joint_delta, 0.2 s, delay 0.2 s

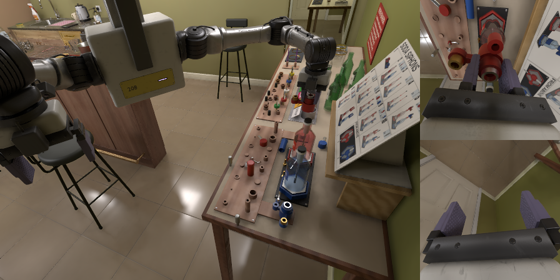R joints 121 39 -105 83 -67 97 -138, 567 -253 485, 0 0 -100, 0 100 0, 94. L joints 72 81 -68 105 88 -95 -35, 438 502 293, 0 0 -100, 85 53 1, 34. Torso joints 455. Base. Camera 957 -108 751, -71 27 -65, 43 89 -10

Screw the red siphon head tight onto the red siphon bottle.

R500500500500500500500500 L490489514491500495831496 B500500500
